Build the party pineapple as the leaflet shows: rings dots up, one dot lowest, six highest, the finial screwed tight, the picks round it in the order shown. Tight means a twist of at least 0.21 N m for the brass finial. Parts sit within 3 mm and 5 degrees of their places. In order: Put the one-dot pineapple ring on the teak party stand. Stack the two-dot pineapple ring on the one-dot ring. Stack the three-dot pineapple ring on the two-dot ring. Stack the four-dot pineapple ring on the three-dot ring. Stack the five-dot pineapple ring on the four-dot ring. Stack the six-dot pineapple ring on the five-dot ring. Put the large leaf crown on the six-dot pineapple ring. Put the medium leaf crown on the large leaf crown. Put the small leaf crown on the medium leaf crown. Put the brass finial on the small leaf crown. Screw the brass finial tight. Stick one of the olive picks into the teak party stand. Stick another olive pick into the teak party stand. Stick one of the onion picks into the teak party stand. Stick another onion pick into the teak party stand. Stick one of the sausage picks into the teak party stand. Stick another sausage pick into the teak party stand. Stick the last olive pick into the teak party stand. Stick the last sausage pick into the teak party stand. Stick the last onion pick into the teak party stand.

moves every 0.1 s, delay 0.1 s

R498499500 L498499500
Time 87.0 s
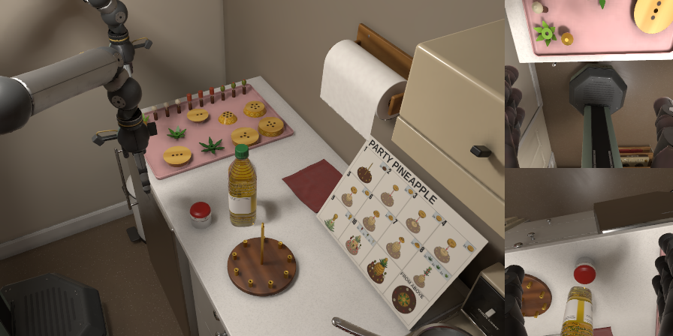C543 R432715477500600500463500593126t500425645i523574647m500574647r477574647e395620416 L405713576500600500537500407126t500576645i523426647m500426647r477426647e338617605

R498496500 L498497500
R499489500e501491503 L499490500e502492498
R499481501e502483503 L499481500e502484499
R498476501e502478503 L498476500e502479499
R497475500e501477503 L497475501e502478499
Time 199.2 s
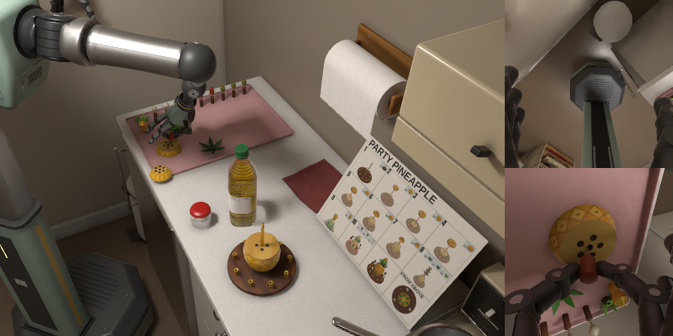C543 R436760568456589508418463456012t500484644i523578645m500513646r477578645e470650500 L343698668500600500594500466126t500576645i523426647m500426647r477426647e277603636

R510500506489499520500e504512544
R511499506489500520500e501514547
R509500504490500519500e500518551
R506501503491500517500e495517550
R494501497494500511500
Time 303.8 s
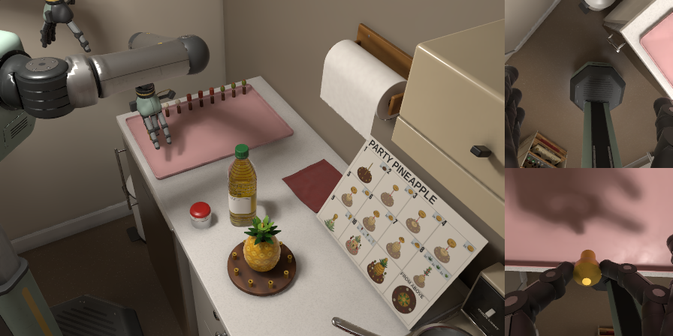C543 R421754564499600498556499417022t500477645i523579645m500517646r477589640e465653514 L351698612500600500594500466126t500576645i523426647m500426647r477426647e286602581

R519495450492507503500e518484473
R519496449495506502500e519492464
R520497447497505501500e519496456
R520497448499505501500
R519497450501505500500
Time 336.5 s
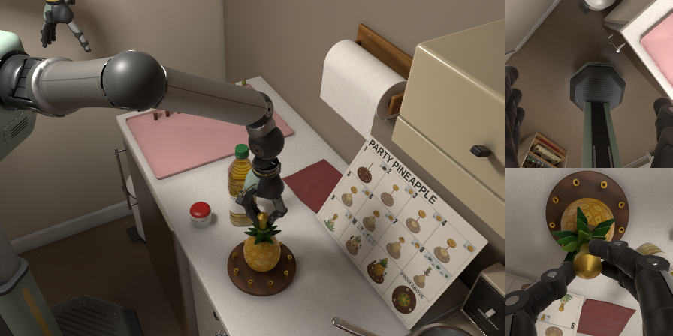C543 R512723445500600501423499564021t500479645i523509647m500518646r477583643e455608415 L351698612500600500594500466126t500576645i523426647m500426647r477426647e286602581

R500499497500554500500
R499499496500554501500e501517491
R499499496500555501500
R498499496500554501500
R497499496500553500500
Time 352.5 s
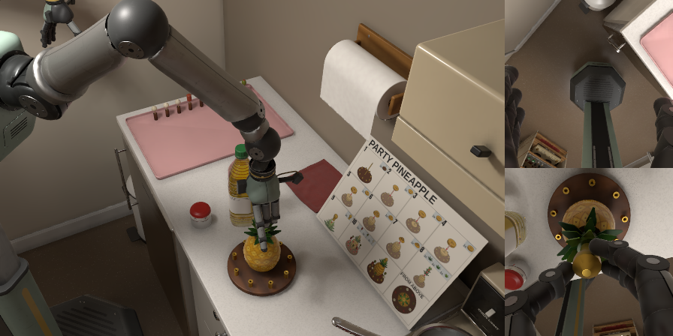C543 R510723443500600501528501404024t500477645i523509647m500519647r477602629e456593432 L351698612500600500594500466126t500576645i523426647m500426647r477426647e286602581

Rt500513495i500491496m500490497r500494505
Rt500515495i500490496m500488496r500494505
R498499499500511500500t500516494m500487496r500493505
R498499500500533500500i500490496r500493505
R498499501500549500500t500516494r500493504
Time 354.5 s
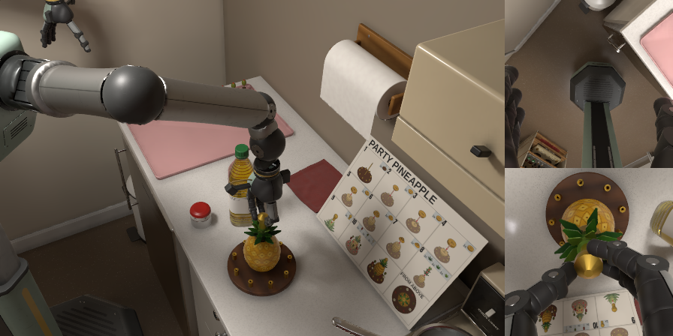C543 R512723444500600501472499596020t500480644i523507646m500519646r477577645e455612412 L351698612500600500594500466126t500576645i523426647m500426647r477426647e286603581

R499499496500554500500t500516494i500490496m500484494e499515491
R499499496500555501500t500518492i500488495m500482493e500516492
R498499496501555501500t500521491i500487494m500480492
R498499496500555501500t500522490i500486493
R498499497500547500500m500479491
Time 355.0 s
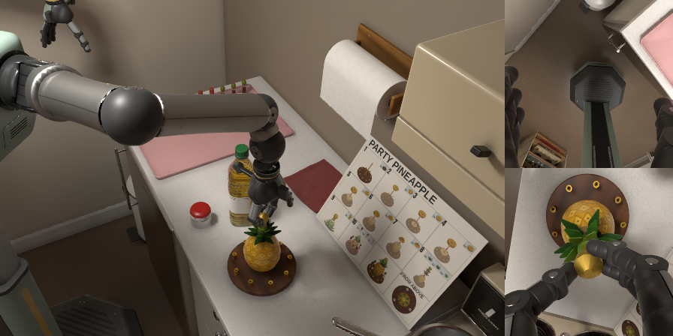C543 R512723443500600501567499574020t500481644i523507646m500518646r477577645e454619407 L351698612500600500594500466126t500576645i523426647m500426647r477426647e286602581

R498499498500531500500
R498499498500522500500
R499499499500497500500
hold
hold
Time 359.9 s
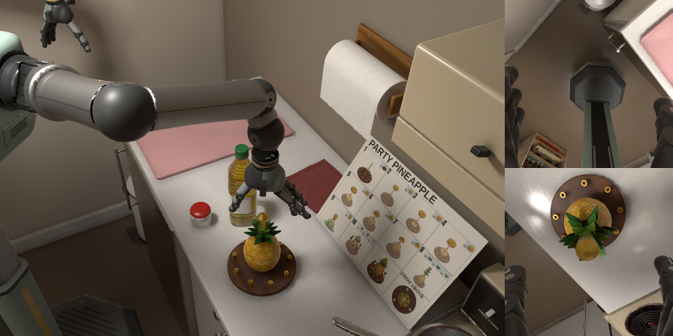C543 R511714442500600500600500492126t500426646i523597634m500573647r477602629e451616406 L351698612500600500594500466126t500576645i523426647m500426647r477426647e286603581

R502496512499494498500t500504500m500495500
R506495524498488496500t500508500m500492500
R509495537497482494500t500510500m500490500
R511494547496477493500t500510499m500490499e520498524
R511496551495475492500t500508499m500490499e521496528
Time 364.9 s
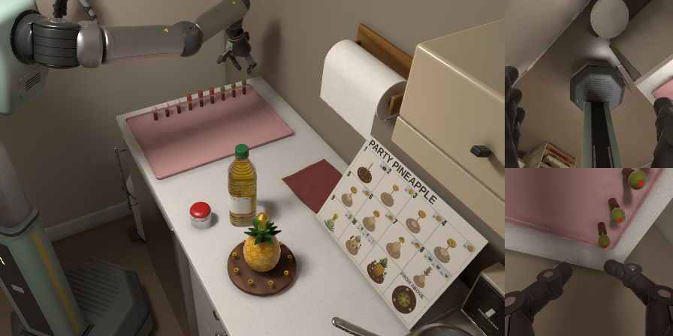C543 R495742645516597520421500561030t500475645i523602629m500522647r477601631e455666561 L347699663500600499593500464126t500576645i523426647m500426647r477426647e280602632

B516509499
R499498496501500500500 B507504500
hold
hold
hold
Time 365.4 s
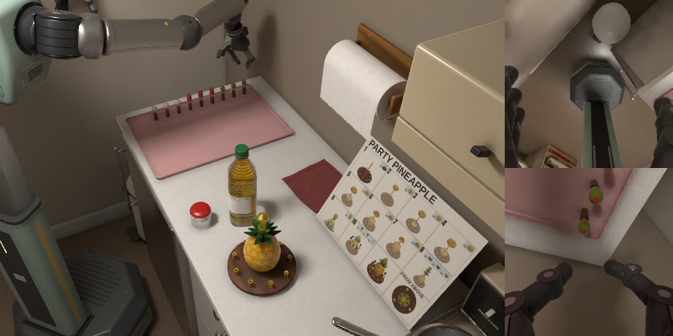C543 R494742653516597520421500561030t500475645i523602629m500522647r477601631e455666569 L345698671500600499593499464126t500576645i523426647m500426647r477426647e279602641

hold
hold
hold
hold
hold
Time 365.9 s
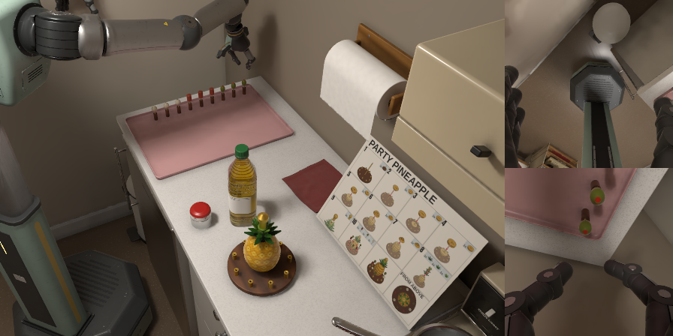C543 R495742653516597521421500561030t500475645i523602629m500522647r477601631e454666570 L346698671500600499593500464126t500576645i523426647m500426647r477426647e280602641

R499499496500495500500
R500502496500490500500
R501510497500489500500
R500517497500490500500
R499518498
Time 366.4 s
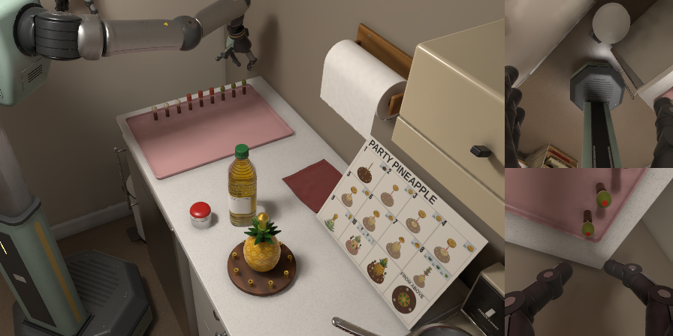C543 R495743652514597522416500554030t500475645i523602629m500523647r477601631e454666569 L346698671500600500593500464126t500576645i523426647m500426647r477426647e280602641

R498513499
R498506498
hold
hold
R497498498500499500500
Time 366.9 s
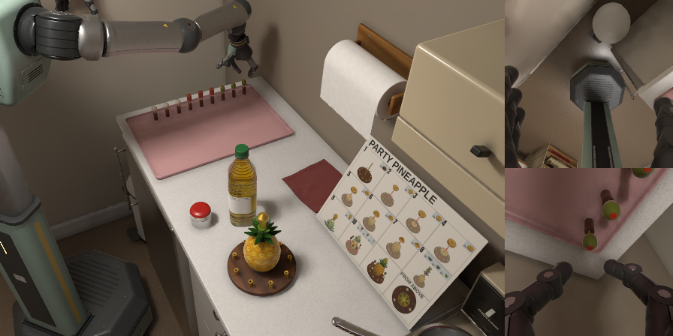C543 R496750651512597523412500548030t500475645i523602629m500522647r477601631e453668570 L346698671500600500593500464126t500576645i523426647m500426647r477426647e280602641

hold
hold
R498499499
hold
R497502499
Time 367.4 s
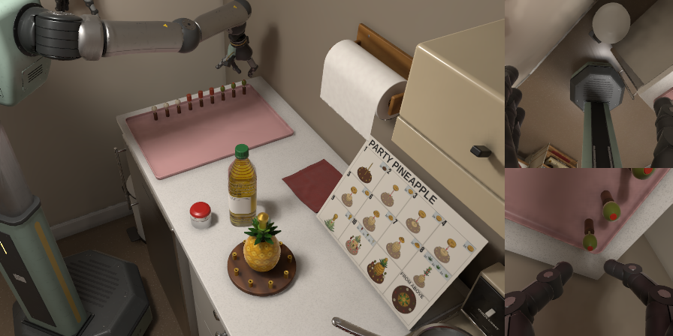C543 R496750651512597523412500547030t500475645i523602629m500522647r477601631e453668570 L346698671500600500593500464126t500576645i523426647m500426647r477426647e280602641

R497509499
R497516500
R498521500
R497520500
R497515499
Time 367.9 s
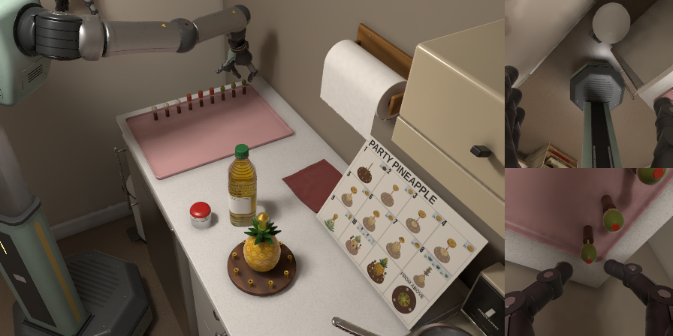C543 R495756652512597523412500547030t500475645i523602629m500523647r477601631e450670573 L346698671500600500593500464126t500576645i523426647m500426647r477426647e280602641

R498508498
hold
hold
R497498497
hold
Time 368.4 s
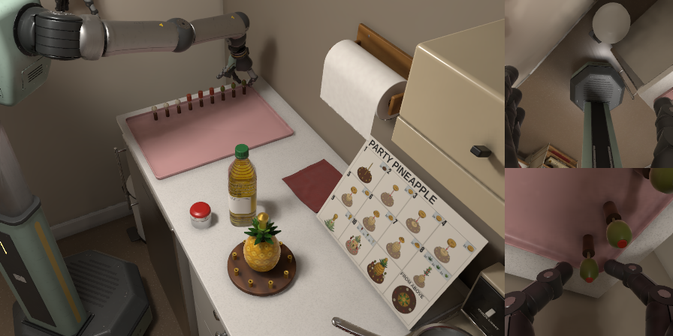C543 R496762652512597523412500547030t500475645i523602629m500523647r477601631e448671575 L346698671500600500593500464126t500576645i523426647m500426647r477426647e280602641

hold
hold
hold
R496497498
hold
R496497497
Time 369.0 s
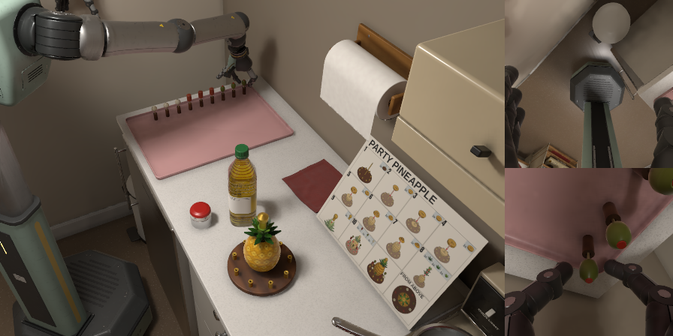C543 R495762652512597523412500547030t500475645i523602629m500523647r477601631e448671575 L346698671500600500593500464126t500576645i523426647m500426647r477426647e280602641

hold
hold
Rt500502500m500499500r500502498
Rt500505500m500495500
Rt500505500
Rt500505500m500495500
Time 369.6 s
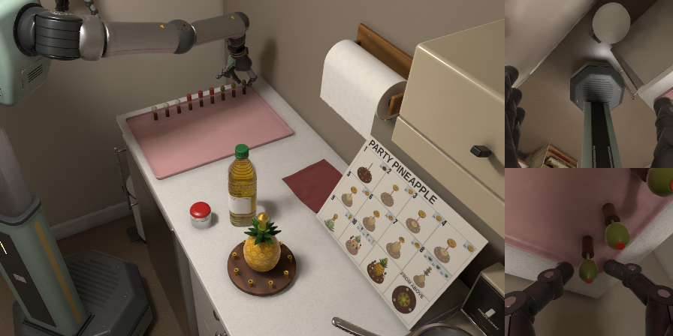C543 R495762652512597523412500547027t500477645i523602629m500521647r477600631e449672574 L346698671500600500593500464126t500576645i523426647m500426647r477426647e280602641

Rt500505500m500495500
Rt500505500m500495500
Rt500505500m500495500
Rt500501499m500497499
Rt500504498i500498502m500492497r500501499
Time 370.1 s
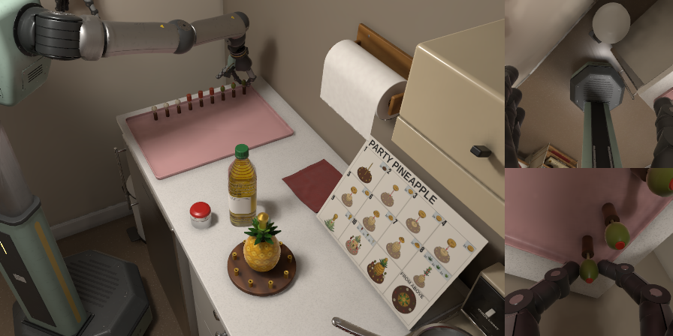C543 R495762652512597523412500547016t500482645i523602629m500516647r477600631e449672574 L346698671500600500593500464126t500576645i523426647m500426647r477426647e280602641

Rt500507497i500494505m500488495r500497502
R497497498t500508497m500487495r500494505
R497488498t500509497i500494505r500494505
R498476497i500494505r500495503
R498467494501501499500i500493505r500496503
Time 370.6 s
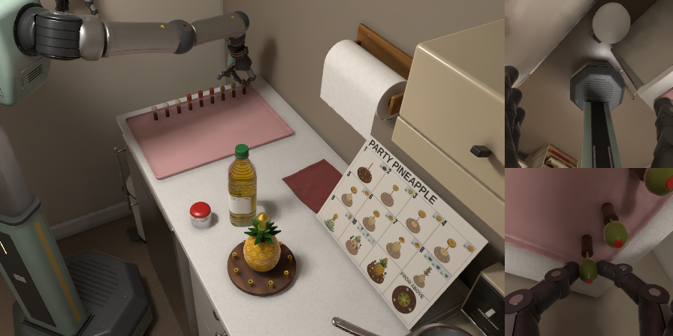C543 R495760652512597523412500547013t500483645i523597634m500514646r477594637e450671573 L346698671500600500593500464126t500576645i523426647m500426647r477426647e280602641

R498465491501501499500i500493505r500497502
R502474479502502498500r500495503
R506485467503504496500i500495503r500498501
R509492456503506495500i500497502r500498501
R510493450505506494500i500497501r500497502
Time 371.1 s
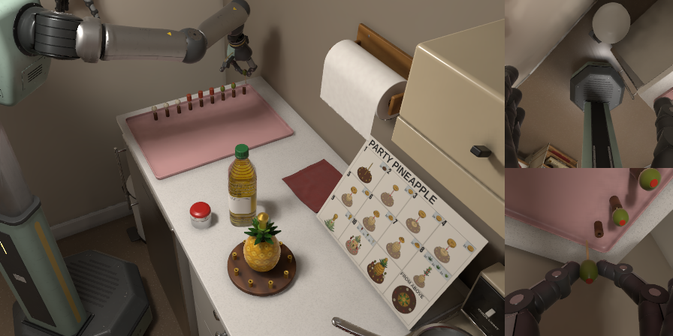C543 R497747644517595525414502550013t500483645i523588640m500514646r477587641e460671556 L346698671500600500593500464126t500576645i523426647m500426647r477426647e280602641

R510494447505506493500
R509494447505507493500i500498501
R509494449505507494500i500495502r500499500
R509495449504507495500
R509497449503508497500
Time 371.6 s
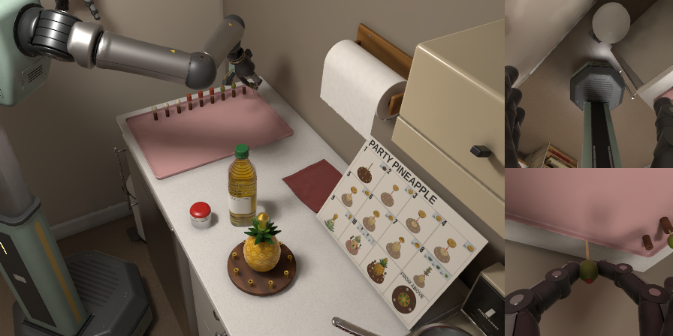C543 R504743617532590530422507562013t500483645i523584642m500514646r477584643e468669521 L346698670500600500593500464126t500576645i523426647m500426647r477426647e280602641

R509498448503511498500i500497502r500498501
R507499448502512500500r500496502
R507501447500514503500
R506503449499516506500
R505505448498519509500 L498500500
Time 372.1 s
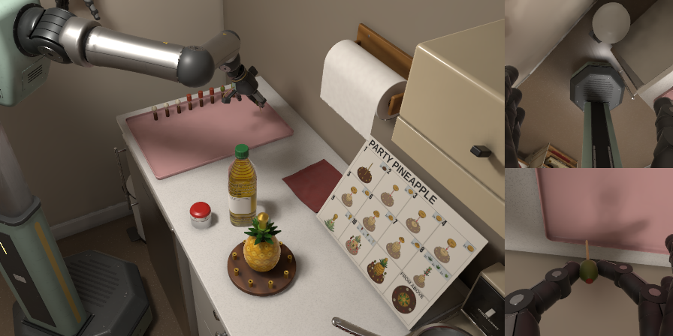C543 R509743589540588526436506577013t500484645i523579645m500514646r477581644e468651500 L346698671500600500593500464126t500576645i523426647m500426647r477426647e280602641

R504507448497522513500i500500499r500498501
R503508448496524515500
R504506449496525515500
R505502448496527513500
R506499447496528511500
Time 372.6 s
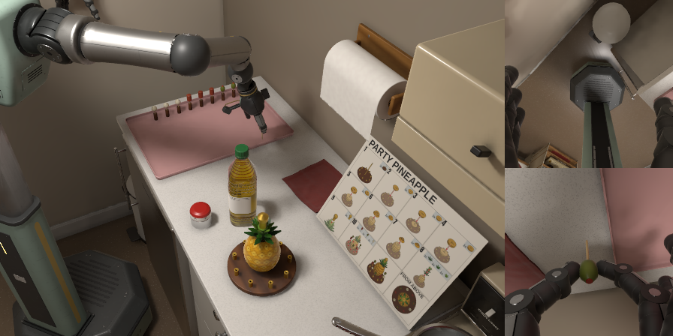C543 R512747560525596507473500596013t500484645i523578645m500514646r477579645e467641495 L346698671500600500593500464126t500576645i523426647m500426647r477426647e280602641

R507497448497527509500
R508493449497527507500
R509491449497528505500
R510490449497528504500
R510488449497528503500
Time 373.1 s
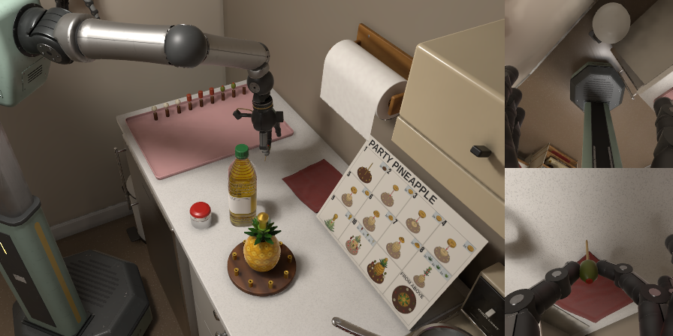C543 R516746532509599492525505597013t500484645i523578644m500514646r477579645e465634492 L346698671500600500593500464126t500576645i523426647m500426647r477426647e280602641

R509487450497527502500
R509487449497528501500
R507489450497529500500
R505490447496530499500
R500494447496531498500
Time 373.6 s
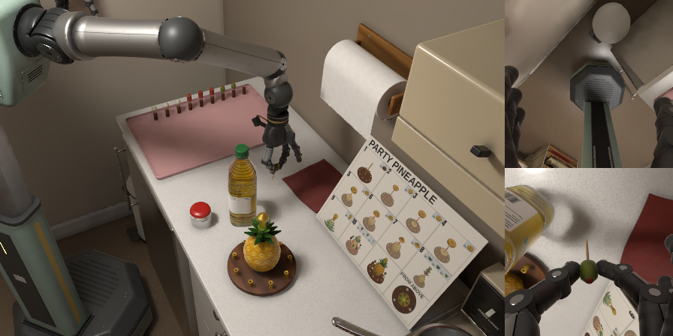C543 R522740504500599484570511570013t500484645i523578644m500514646r477579645e463629489 L346698671500600500593500464126t500576645i523426647m500426647r477426647e280602641

R495497447496532497500
R489501449496531496500
R482507452495531494500
R477512456495530492500
R475517460496528492500
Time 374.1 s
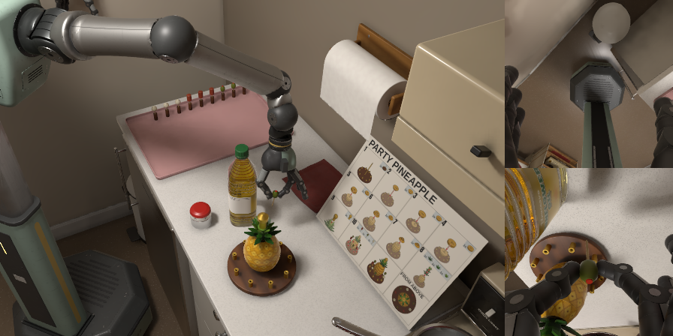C543 R519740477495597478598509518013t500484645i523578644m500514646r477579645e460625484 L346698671500600500593500464126t500576645i523426647m500426647r477426647e280602641

R480519470497521494500
R489520484498511497500
R496516495499504499500
R499508499
hold
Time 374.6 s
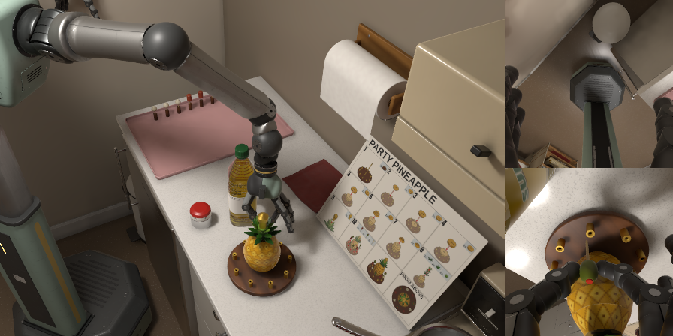C543 R511750463496597474599500486013t500484645i523578644m500514646r477579645e458627479 L346698671500600500593500464126t500576645i523426647m500426647r477426647e280603641

hold
hold
hold
hold
R500500500
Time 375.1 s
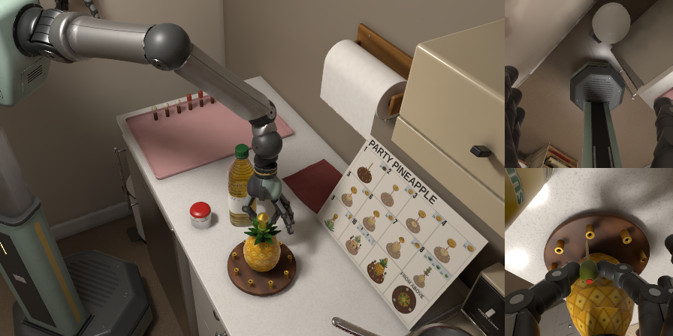C543 R511750463496597474599500486013t500484645i523578644m500514646r477579645e458627479 L346698671500600500593500464126t500576645i523426647m500426647r477426647e280603641

R500500501
hold
hold
R499499499
R499499499500500499500
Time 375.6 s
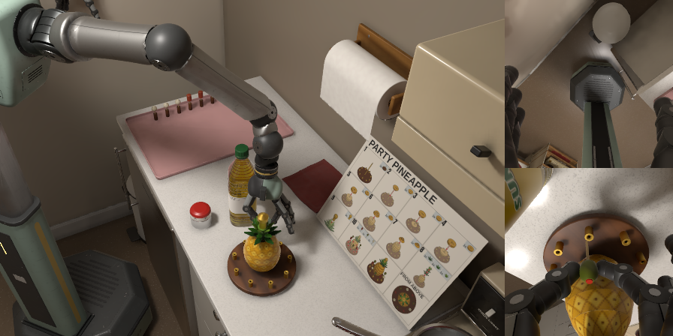C543 R512750464496597474599500486013t500484645i523578644m500514646r477579645e458628480 L346698671500600500593500464126t500576645i523426647m500426647r477426647e280603641

R499500499
R499500498499500498500
R499500498499500498500
R498500499499500498500
R498500499
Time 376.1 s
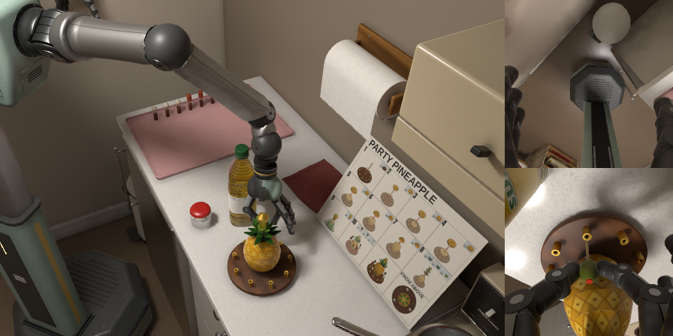C543 R512751463498596473599498486013t500484645i523578644m500514646r477579645e458628479 L346698671500600500593500464126t500576645i523426647m500426647r477426647e280603641

R499500499500500499500
R499500499
hold
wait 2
R498500500
R498501500
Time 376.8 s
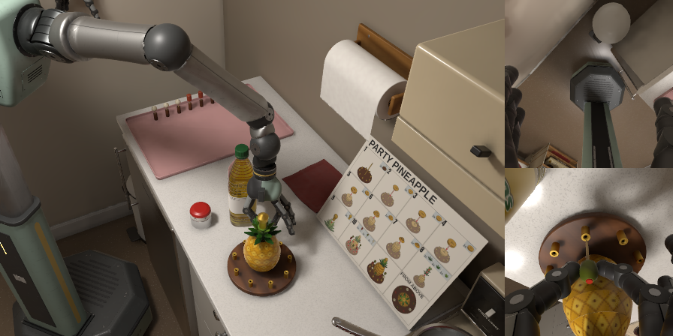C543 R512751463500596473599496486013t500484645i523578644m500514646r477579645e458628479 L346698671500600500593500464126t500576645i523426647m500426647r477426647e280603641

R498502499
R498503499
R498503499
R499504500
R499506500
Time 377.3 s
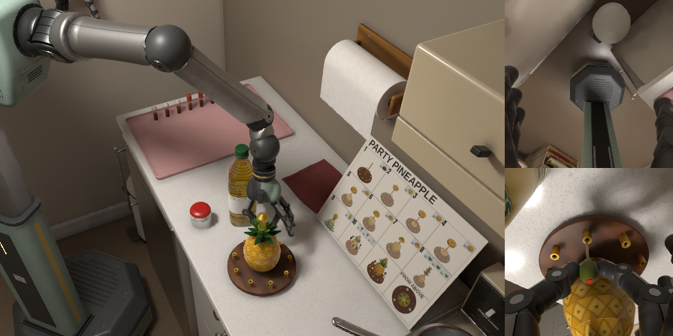C543 R512753463500596473599496486013t500484645i523578644m500514646r477579645e458629480 L346698671500600500593500464126t500576645i523426647m500426647r477426647e280603641

R499508500
R499508499
R498507499
R498504499
hold
